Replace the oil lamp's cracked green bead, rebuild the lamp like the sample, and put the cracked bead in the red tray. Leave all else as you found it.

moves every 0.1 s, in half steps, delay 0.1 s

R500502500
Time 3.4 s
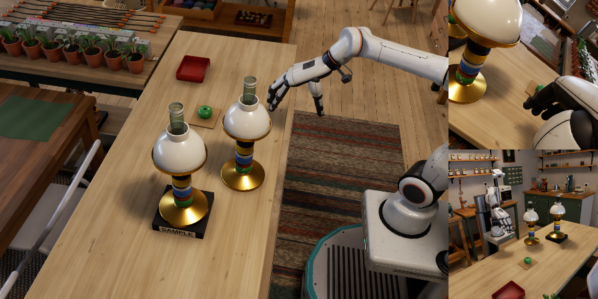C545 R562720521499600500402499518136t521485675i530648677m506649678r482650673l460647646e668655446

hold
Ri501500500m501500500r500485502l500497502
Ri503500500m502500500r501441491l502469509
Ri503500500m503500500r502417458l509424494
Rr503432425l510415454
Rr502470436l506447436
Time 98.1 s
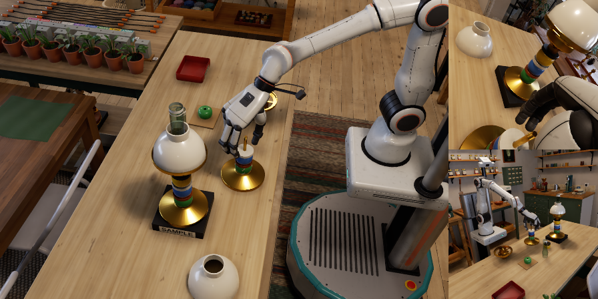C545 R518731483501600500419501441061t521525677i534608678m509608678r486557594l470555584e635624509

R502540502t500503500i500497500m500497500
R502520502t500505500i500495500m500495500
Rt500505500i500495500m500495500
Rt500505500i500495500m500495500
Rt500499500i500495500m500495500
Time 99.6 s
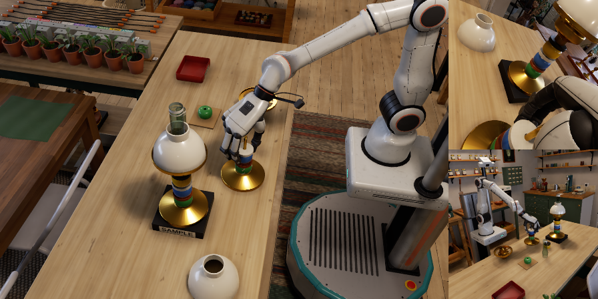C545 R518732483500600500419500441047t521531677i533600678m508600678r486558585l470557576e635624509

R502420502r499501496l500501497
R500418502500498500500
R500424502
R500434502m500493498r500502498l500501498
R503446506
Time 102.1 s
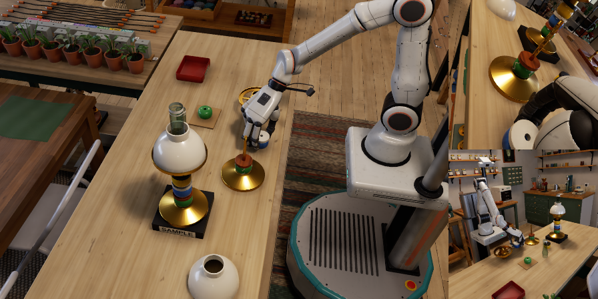C545 R536756520500600500427500432047t521531677i533600678m509600678r485561579l469559572e628626517

Rt500511498i500494499m500495499
Rt500504500i500498500m500498500
Rt500499500i500501500m500501500
Rt500499500i500501500
Rt500498500i500502500m500502500
Rt500498500i500503500m500502500
R500498500t500495500i500506500m500506500r500499502l500499502
R500480500t500494500i500508500m500508500r500500505
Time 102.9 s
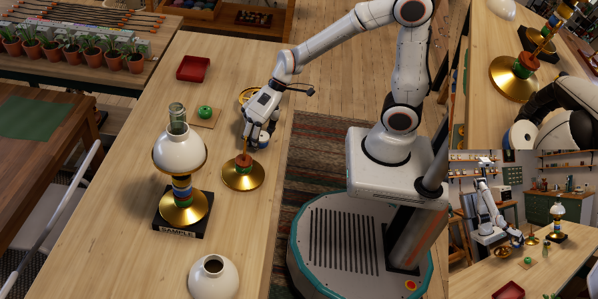C545 R536756520500600500427500432054t521528677i534604678m509603678r485561579l469559572e628626517

R500454500i500505500r500499506l501497507
R502424500r501495507l501499504
R499406496r500496506l501498507
R492396487t500499500i500501500m500501500r500499506l501499506
R486398474r500501505
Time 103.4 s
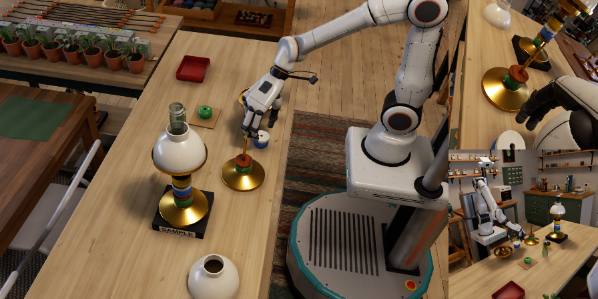C545 R535738519499600500427500432066t521523677i534610678m509611678r486556589l469556580e641624511

R479406461493504493500r500500503
R471412449486506486500l500500501
R466420442484508484500r500500501
R463426434484508486500
R460436425482508488500
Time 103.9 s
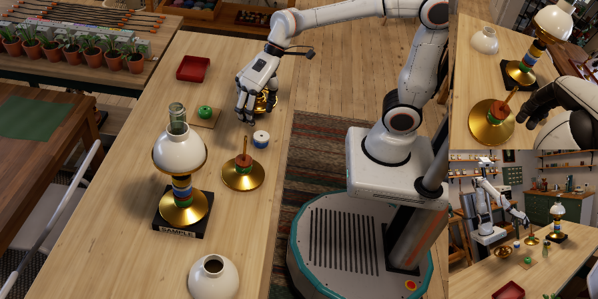C545 R529712506508599491424501435067t521522677i534611678m509611678r486557594l469556584e641624511

R457452419482508488500
R457478419482508488500
R460504427483508490500
R475528453487504494500
R492542483
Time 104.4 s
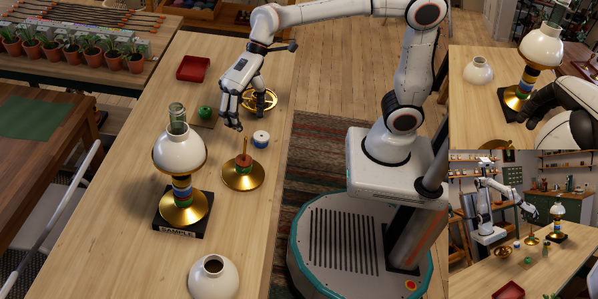C545 R518705484519595477420501440068t521522677i534611678m509611678r486557594l469556584e629625511

R502530500
hold
R502502502
hold
hold
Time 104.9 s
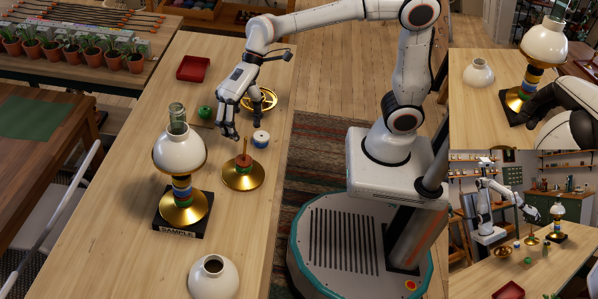C545 R517710483519595475420500440068t521522677i534611678m509611678r486557594l469556584e628625511

hold
R504520501t500502500i500498500m500498500l501500500
R504544503t501507499i499496499m500496499r500500498l501500499
R503570504t500502500i500498500m500498500r499500500l501500500
R502586502t500506499i500497499m500497499r500500498l500500499
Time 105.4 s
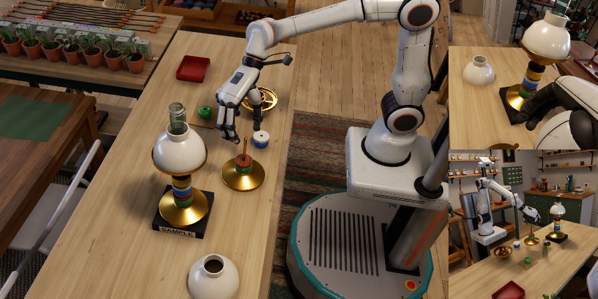C545 R518716483519595475420500440061t522526676i533608678m509609678r486557593l470556584e626626512

R504594499t500498500i500501500m501500500r500500501l500500501
R504594499
R502590502500502502500m500501500
R502582502
R502562502
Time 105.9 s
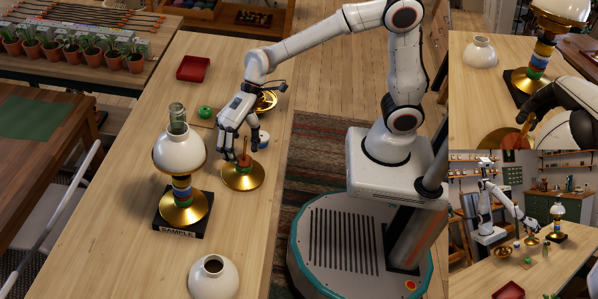C545 R518741483519595475420500441062t521525676i533608678m509608678r486557594l470556585e616629513

R502542502t500502500i500498500m500498500
R502520502t500505500i500496500m500496500
Ri500496500m500496500
R502500500t500504500i500496500m500496500
Rt500499500i500496500m500496500
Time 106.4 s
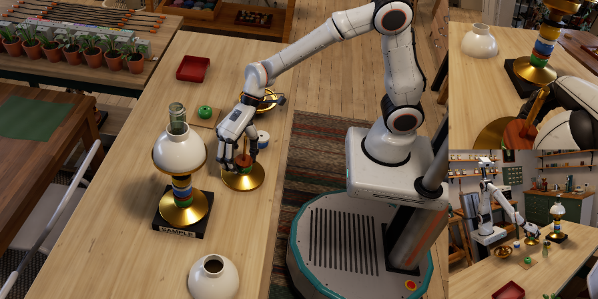C545 R518748483518595475419500441054t521529676i533605678m509604678r486557594l470556585e613630513

Ri500496500m500496500
R502500502500498500500i500496500m500496500
Ri500496500m500496500
Rt500502500i500499500m500499500
Rt500508499i500498499m500498499r500500497l500500498
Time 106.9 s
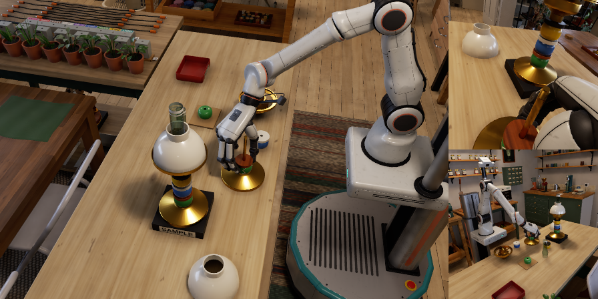C545 R518748483519595475420500440051t521527676i534600678m509600678r486557594l470556585e613630513

Rt501514498i499495499m500495498r500500496l501500496
R502498500t501514498i499493499m500494498r500500496l501501496
R502478500t501514498i499492499m500493498r500500496l501501496
R502456500t501514498m500492498r500500496l501501496
R500434502r500501496
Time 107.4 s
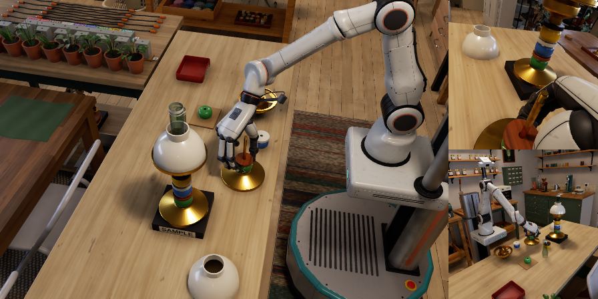C545 R518744483519595475420500440048t521530676i533599678m509599677r486557588l470557579e616629513

R500420502r500501496l500501497
R500414502r500501496l500501497
R502416502
R500418502t501515497r499501497l500501497
R500422502
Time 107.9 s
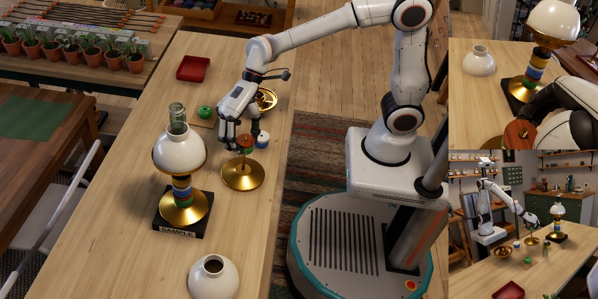C545 R518721483518595475420500440048t521530676i533599678m509599678r486558582l470558574e626626512

R502434502r499502498l500501498
R502444502
R497448508
R491452523r500502499
R479480553500502500500
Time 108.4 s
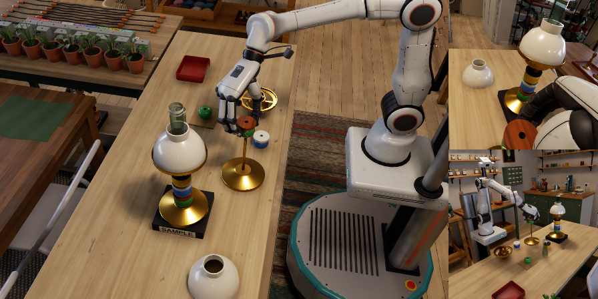C545 R517705486518595475420500440048t521530676i533599678m509599678r485560580l469559572e629625512

R468512579500504500500
R467544585
R470566575500502500500
R476582564500504500500
R479590557500504500500
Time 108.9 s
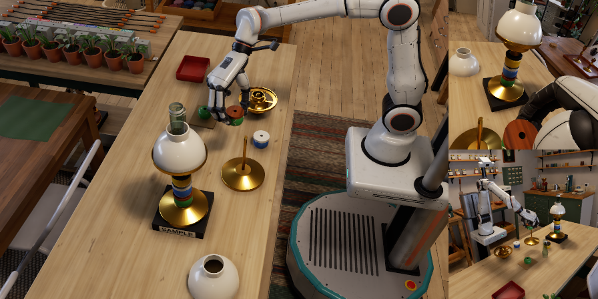C545 R508717506518595474418500443048t521530676i533599678m509599678r486561580l469559572e616629518

R482596549
R485600540
R492602529502502502500
R495602521
R497588508
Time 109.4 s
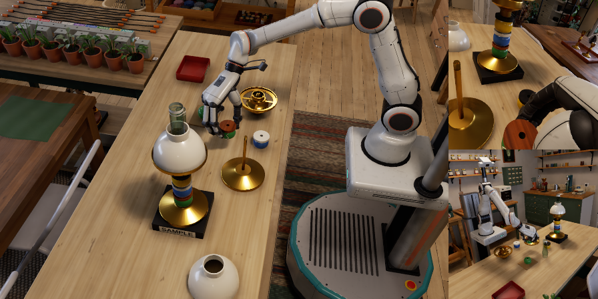C545 R504744516518595474417500444048t521530676i533599678m509599678r486561580l469559572e603636525

R500572502
R504550499
R504528499
R502512500
hold
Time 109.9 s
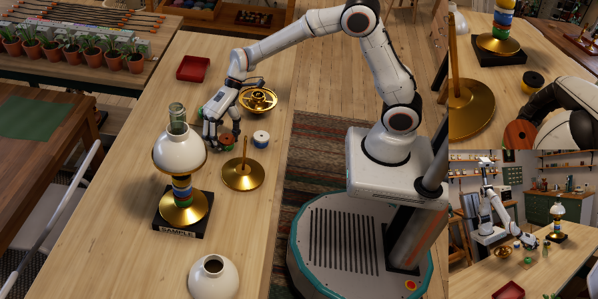C545 R504756516517595475417500444048t522530676i534599678m509599678r486561580l469559572e598640527

hold
R502504500t500507499i500496499m500496499
Rt499500500i500499500m500499500
Rt500499500i500501500m500501500
Rt500499500i500502500m500502500
Rt500498500i500503500m500503500
R502500500t500498500i500503500m500503500
R502478500t500493500i500509500m500509500r500497504l501498504
R502454500t500495500r500496505l500498504
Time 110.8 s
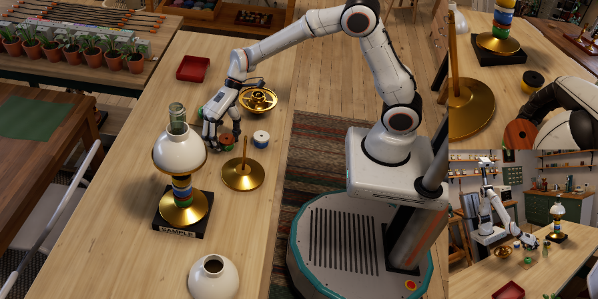C545 R504756516517595475417500444055t521526677i534603678m509603678r486561580l469559572e599639527

R502426502t500497500i500505500r500498510l501498508
R499408506r500499507l501498506
R486408528i500501500m500501500r500500506l500500504
R475422554498502498500r500500503l500500502
R466442577498502498500r500500503l500500503
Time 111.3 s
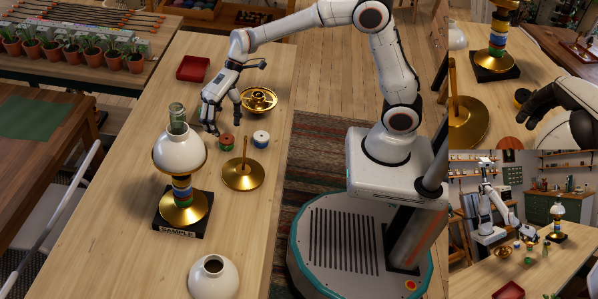C545 R502734520517595475417500444067t521522677i534610678m509611678r486557591l469556581e604636526

R460456590
R456474595500502500500
R455488597l501500501
R456512595500502500500
R461534588500504500500
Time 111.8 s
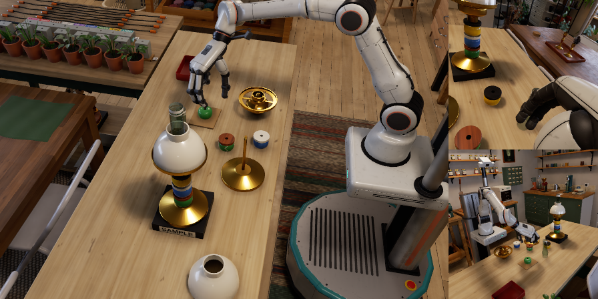C545 R490725545517595474416500446067t521522677i534611678m509611678r486557593l470556584e593648539

R473564566
R483584541
R492578515
R498558502
R502530498
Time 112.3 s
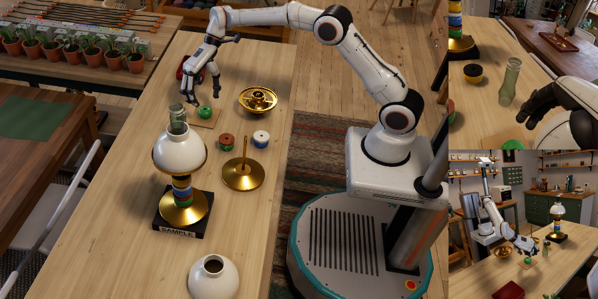C545 R484742558517595473415500447067t521522677i534611678m509611678r486557593l470556584e585659546

R504512497
R502502500
hold
R500504500t500503500i500497500m500497500
R500520500t500504500i500498500m500498500
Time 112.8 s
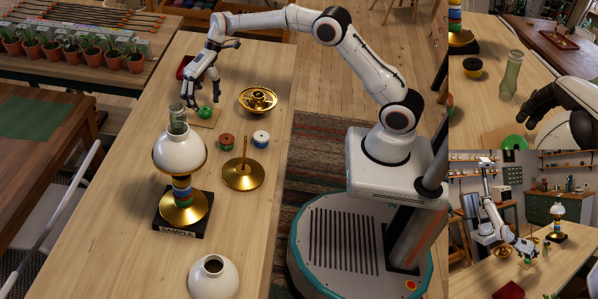C545 R484744558516595474415500447067t521522677i534611678m509611678r486557593l470556584e585659546

R498538500t500502500i500498500
R498546500t500504500i500498500m500498500
R500540500t500502500i500497500m500497500
R502520500t500504500i500494500m500495500
R502506500500498500500t500504500i500494500m500495500
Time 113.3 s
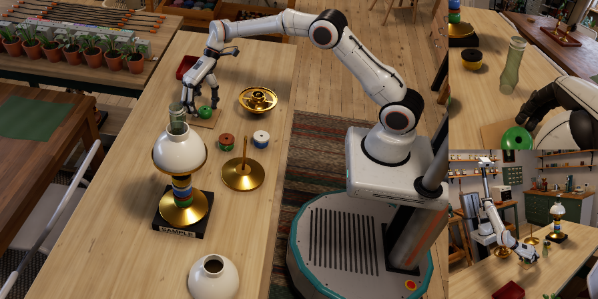C545 R483753558517595474415500447058t522527677i534607678m509606678r486557593l470556584e583663547

Ri500494500m500495500
R502502498500500500500t500504500i500494500m500495500
Rt500499500i500499500m500495500
Rt500501500i500498500m499500500
Rt500507499i499496499m500499499r500500499l500500499
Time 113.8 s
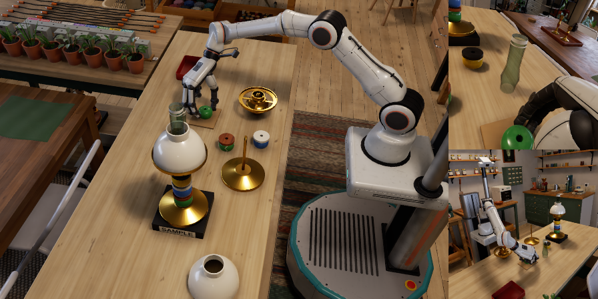C545 R483753558517595474416500446051t522528677i534601678m509600678r486557593l470556584e583663547

Rt500514498i499493499m500497499r500500496l500500496
Rt501517497i499492498m500494498l501500496
Rt501515497r500500496l501501496
Rt502515497i499490498m500492498r500500496l501501496
R502500500r500501496
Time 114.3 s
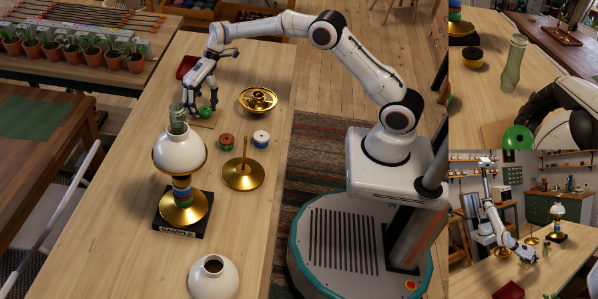C545 R483754558517595474416500447048t521531676i534600678m509600678r486557588l470557579e583663547

R502496500r500501496l500501497
R502480500t501516497r500501496l500501497
R502458498
R505430491r499501496l500501497
R509414481
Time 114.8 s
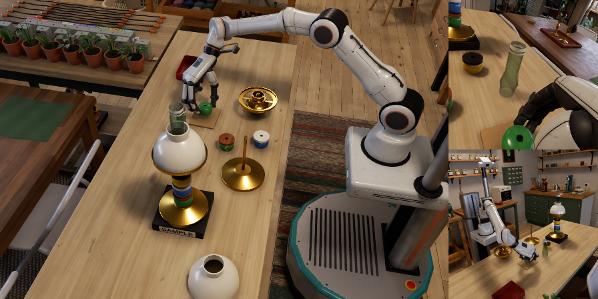C545 R484745557517595474415500447048t521531676i534600678m509599678r486558582l469558574e585659546

R519410461
R527420444t502516497r500502499l500501499
R533434429500498500500
R536446422500496500500
R537454418
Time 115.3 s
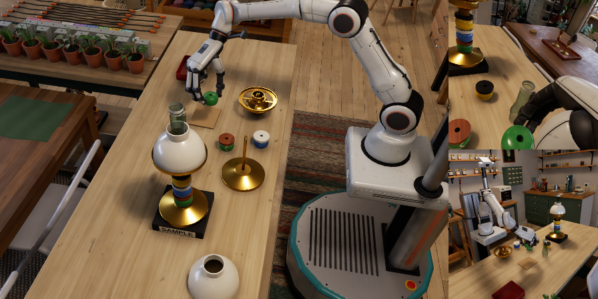C545 R491725542516595475416500446048t521531677i534600678m509599678r486560580l469560572e596644535

R541454414500496498500
R541456414
R541458414498498498500
R541458416498498498500
R541456414498496498500
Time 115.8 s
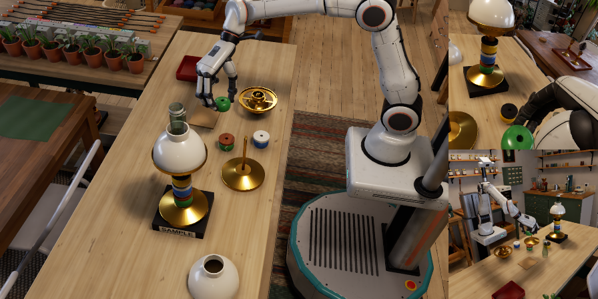C545 R502713518517595475417500444048t521531677i534600678m509599678r486560580l469560572e610632523

R539456414
R539460414500496500500
R543466413
R543476413
R541492414498496498500
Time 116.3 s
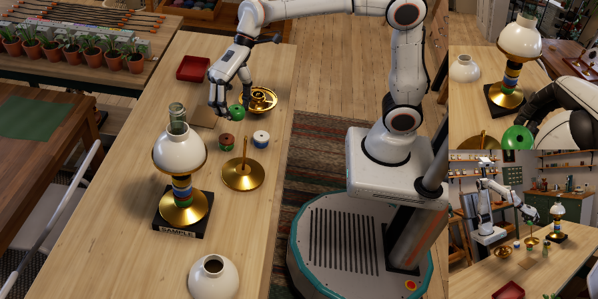C545 R513703494517595476418500442048t521531677i534600678m509599678r486560580l469560572e625626514

R536508424
R522526455
R510534485
R502526502
hold
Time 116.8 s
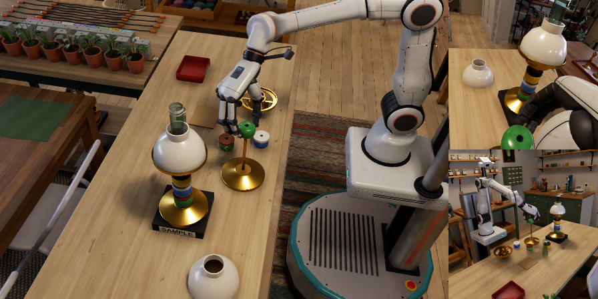C545 R518709483519595475419501441048t521531677i534600678m509599678r486560580l469560572e629625511

hold
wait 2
R502502502
R504504501
R504508501
R502508502
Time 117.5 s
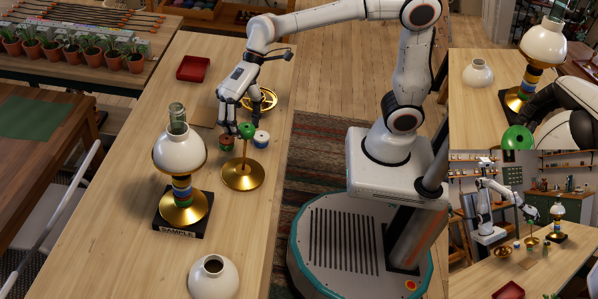C545 R518709483519595475419500441048t521531677i534600678m509599678r486560580l469560572e629625511

R502508502
R502508502
hold
R502502500
hold
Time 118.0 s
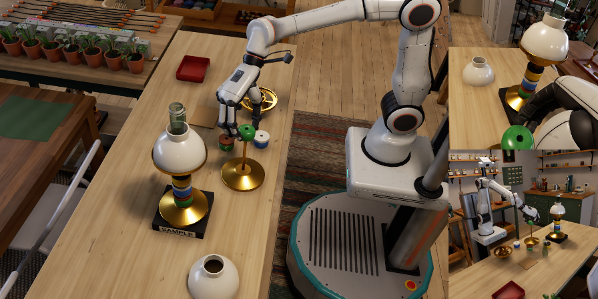C545 R518711483519595475419500441048t521531677i534600678m509599678r486560580l469560572e629625511

hold
R502518502
R502540502
R502558502
R502568502
R502574502
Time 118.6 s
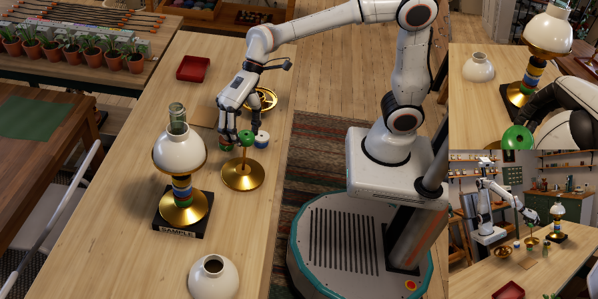C545 R518721484519595475419500441048t521531677i534600678m509599678r486560580l469560572e625626512

R502572502t503516497i498491498r500501499
R502572502
R502570502
R504562501
R504554499
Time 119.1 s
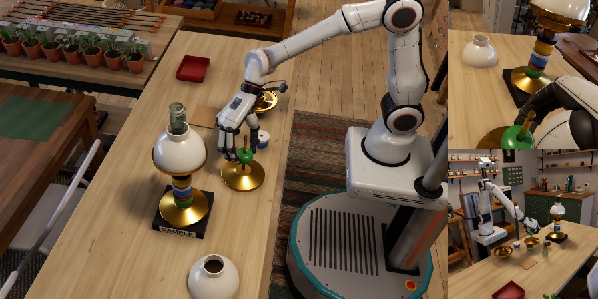C545 R518740484519595475420501441048t523531677i534600678m509599678r486561579l469560572e616629513

R504540501
R502528502t501512498i499493499m500495499
Rt500504500i500498500m500498500
R504504499t500499500i500501500m500501500
Rt500499500i500501500m500501500
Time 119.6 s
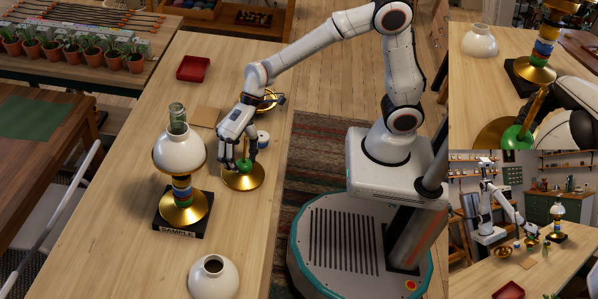C545 R518748484519595475419500441049t522530677i534601679m509600678r486561579l469560572e613630514

Rt500498500i500502500m500502500
Rt500498500i500502500m500502500
Rt500495500i500507500m500507500r500499502l500499502
Rt500494500i500508500m500508500l500500504
Rt499496500r500497508l500498505
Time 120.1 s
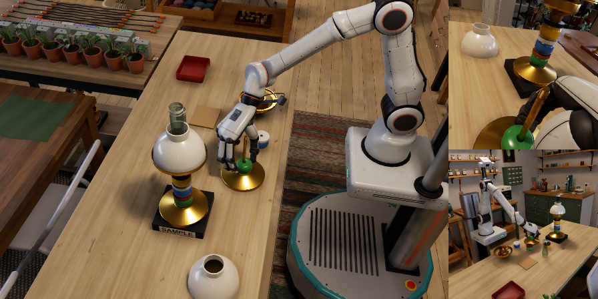C545 R518748484519595475419500441059t522525677i534607679m509606678r486560581l468559573e613630513

Rr500498506l501497508
R500484502l501498505
R500464502r500500503
R502438500r500500503l501500502
R502420500
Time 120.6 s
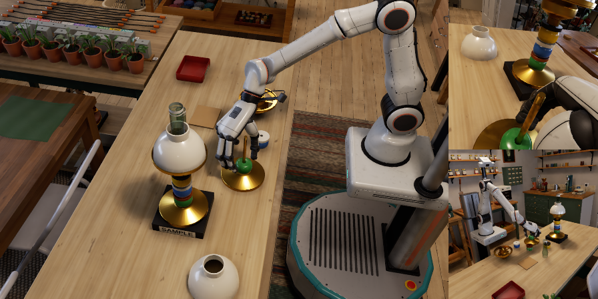C545 R518743484519595475419500441066t521522677i534611679m509610678r486558588l469557581e617628513

R500408500r500500503l500500502
R500406500r500500503l500499502
R500404500
R500406502t500499500m500501500r500499502l501499501
R494430517504500501500
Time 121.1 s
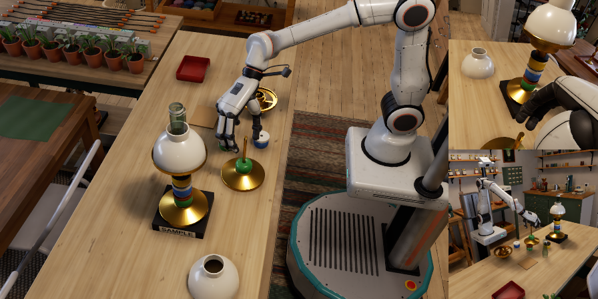C545 R518717483518595475419500441067t521522677i534611679m509610678r486558593l469556584e628625512

R487466536509500505500
R479506557511502509500
R473536572515504510500
R472554578518504512500
R472556576520504513500
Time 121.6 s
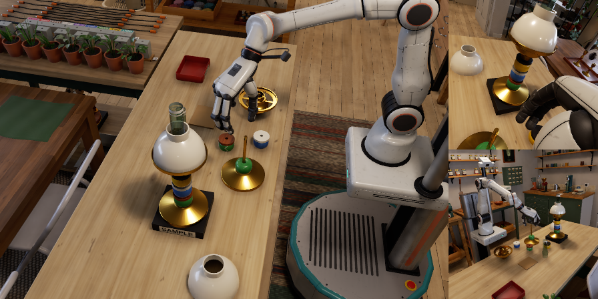C545 R512715498511598485418500443068t521522677i534611679m509611678r486557594l470555585e626626513

R475562570520504513500
R478568563520502515500
R484578547513502510500
R488586534507502505500
R496576517
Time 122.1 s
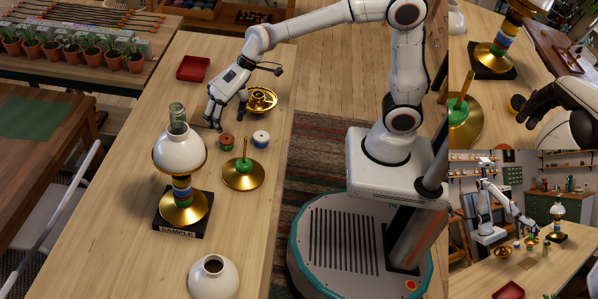C545 R505733514501600499416500445068t521522677i534611679m509611678r486557594l470555585e619628516

R501556506
R502532502
hold
R502502500
hold
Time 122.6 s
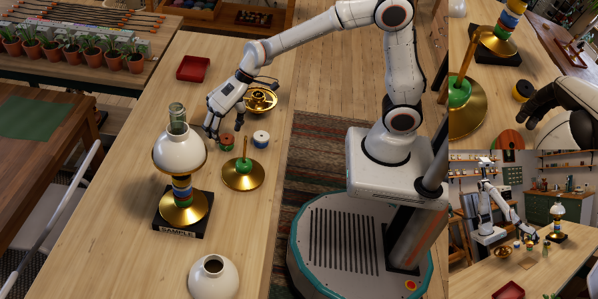C545 R504743516500600500416500445068t521522677i534611679m509611678r486557594l470555585e616629517

hold
hold
R502514500t500502500i500498500m500499500
R502528498t500506499i499496499m500497499r500501498l500500498
R502534498t500503500i500498500m500498500r499500500l501500500
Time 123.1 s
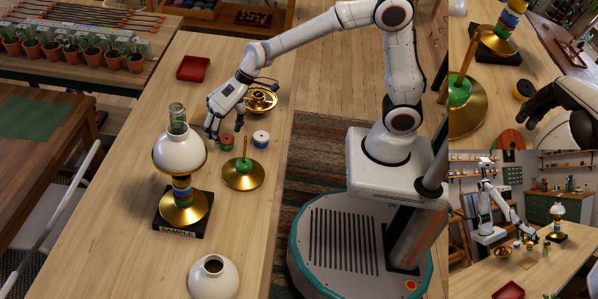C545 R504746516500600500416500445064t521524677i534609678m509610678r486557593l470555584e614630517

R502528500t500502500i500497500m500497500l500500501
R502516500t500503500i500495500m500495500r500500501l500500501
R502506500500498502500t500504500i500494500m500495500
Rt500504500i500494500m500495500
R502500502500500500500t500504500i500495500m500495500
